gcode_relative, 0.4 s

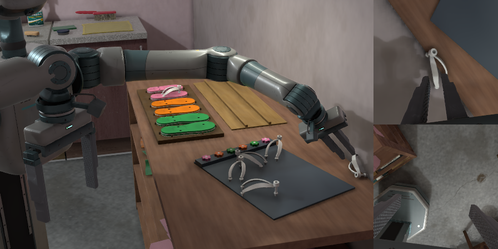R 474 -292 250, 0 0 -100, 0 -100 0, 128. L 821 511 72, 41 52 -75, -83 -13 -55, 22. Base. Camera 1112 -925 753, -47 80 -38, 87 49 -3

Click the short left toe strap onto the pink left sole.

T2 G91 G1 X3.0 Y4.0 Z-5.2
